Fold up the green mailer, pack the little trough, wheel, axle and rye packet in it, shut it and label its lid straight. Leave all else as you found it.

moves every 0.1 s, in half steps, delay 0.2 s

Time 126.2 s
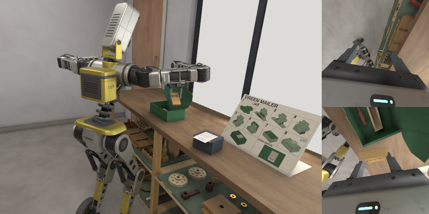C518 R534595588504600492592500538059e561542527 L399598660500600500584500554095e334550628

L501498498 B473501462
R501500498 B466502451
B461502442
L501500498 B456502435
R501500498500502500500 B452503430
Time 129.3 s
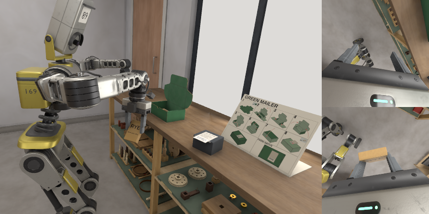C518 R484595447496600492589500454059e455541388 L451598596501600500595500470095e382550625

L503500499 B553497434
B558496429
R500500500 L503500499 B562496424
B564495421
L501500498 B564495420
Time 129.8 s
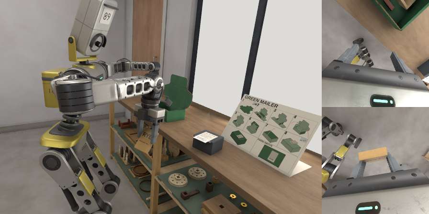C518 R498595427494600493575500434059e455541377 L502598580500600500585500448095e438550625

R498500499 B564495421
B563496422
B560496425
B556496430
B551497437
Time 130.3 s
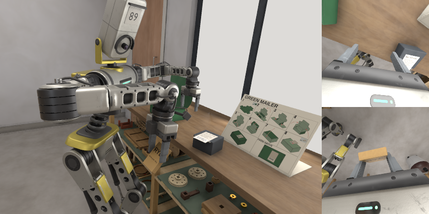C518 R508595395492600496550500413059e450541360 L561598538500600500564500423095e522550598

B546498444
B539498452
B531498461
R500500500 L497498501 B523499472
B514500483
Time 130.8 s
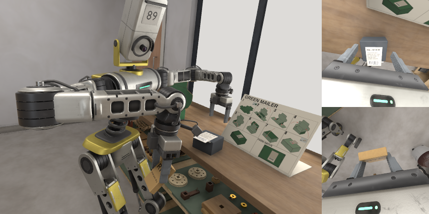C518 R509595376492600497533500406059e446541353 L588598507500600500549500413095e558550575

R501498503 L498500506 B505500493
hold
hold
hold
hold
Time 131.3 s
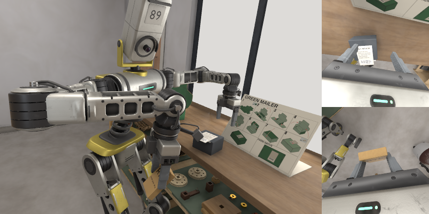C518 R508595372492600497529500404059e445541351 L593598499501600500545500411095e568550566

hold
L500500500
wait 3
R502500501503514503500 L513486511491486501500
R501500503504526506500 L528470521483474500500
R502498505504532506500 L535464526480468501500
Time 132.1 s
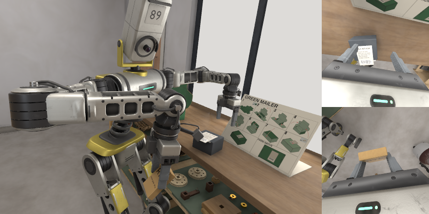C518 R509595372492600497529500404059e445541351 L593598499500600500545500411095e568550567

R502500505506532507500 L533466525480468501500
R504500501506532507500 L533466525480470501500
R503500503506532507500 L533466525480470501500
R503498503504532506500 L535464526480468501500
R503500503504530506500 L535464526480468501500
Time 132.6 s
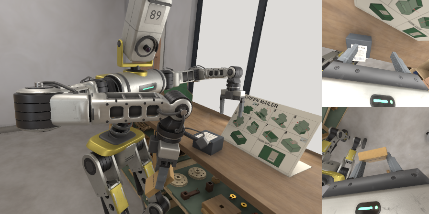C518 R509595372486599505501506400059e447541351 L601589505502599483567486427095e561550574

R503500503506530507500 L535464526480468501500
R503500503506532507500 L535466526480468501500
R503498503506532507500 L535466526481470499500
R505498504506532507500e502494501 L535464526481470499500
R505500504506532507500 L537464527480468501500
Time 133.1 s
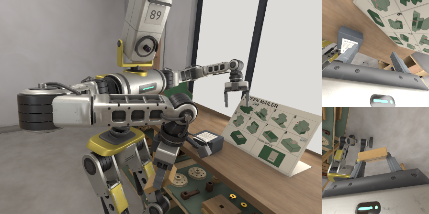C518 R510595373483597516468510406059e449541351 L611579513509593465587475457095e555550578

R505500504504532506500 L539466528480468501500
R503500503504532506500 L538470529480468501500
R503498503506532507500 L538472529480470501500
R505498504506530507500 L543472533481470499500
R506500502506530507500 L546472537481468499500
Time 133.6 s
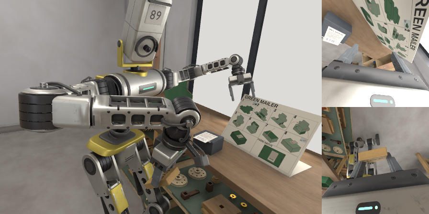C518 R511595374483595525444511418059e449541351 L620570520520586454595471486095e552550580

R506500502506532507500 L547474539480468501500
R505500504504532506500 L549476540480468501500
R505498504504532506500 L549478540480468501500
R505498504506532507500 L551478541481468499500
R506498502506532507500 L551478541481468499500
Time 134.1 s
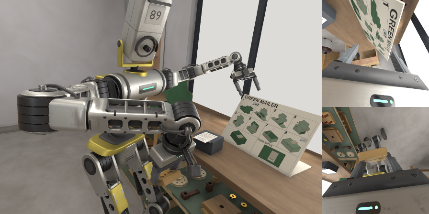C518 R513595375486593534422511439059e448542350 L633563530534577446594472519095e552550580

R506500502506530507500e491494501 L551480541480468501500
R506500502506532507500 L551486541480468501500
R507500503504532506500 L551490541483468500500
R506500502506532507500 L558498545483468500500
R506498502506532507500 L568508547480468501500
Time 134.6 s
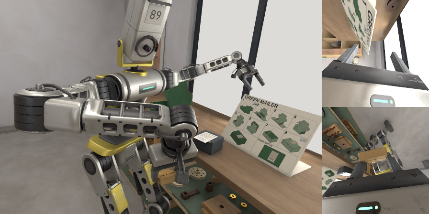C518 R514594376492590543406508466059e446542351 L646558541549567445584480551095e554549579

R506498502506532507500 L576522548480468503500
R507500503504530506500 L580534550482468502500
R507500503504530506500 L580540550482468502500
R506500502506530507500 L576540548482470502500
R504500500505518504500 L549526529489482500500
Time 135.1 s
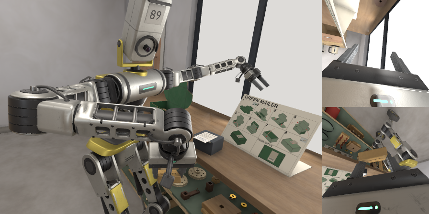C518 R516594377500588548400503495059e444543351 L665561554564559451565493575095e561549574

R501500498502506501500 L518510509498492499500
hold
hold
hold
R502504501 L500506500
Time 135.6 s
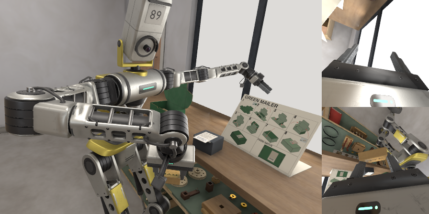C518 R517594377505586550400500509059e442543351 L675567561570556456553500585095e568549566

R499514502e500514500 L500514500e501514498
R500528500e500528500 L500526500e503528497
R500536500e500540500 L500536500e503540497
R500542500e500546500 L500544500e501546498
R500552500e500550500 L500552500e500550500
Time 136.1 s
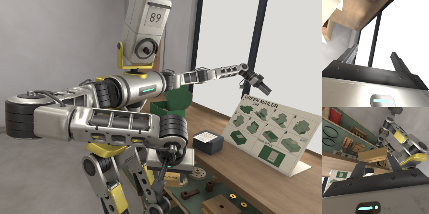C518 R517598377505586550400500509059e442546351 L675570561570556456553500585095e568552566

R500560500e501552498 L500560500e499550502
R500550500e500546500 L500552500e499544502
R500544500e500542500 L500546500e500542500
R500544500e500544500 L498542499e500544500
R500544500e500546500 L500544500e500546500
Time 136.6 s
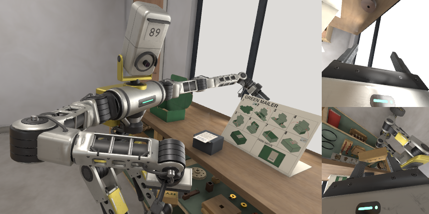C518 R517611377505586550400500509059e442559351 L675584561570556456553500585095e568565567

R500546500e500546500 L500546500e501546498
R500546500e500546500 L500546500e501546498
R500544500e500546500 L500544500e501546498
R500544500e500546500 L498546499e500546500
R500546500e500546500 L498548499e500546500
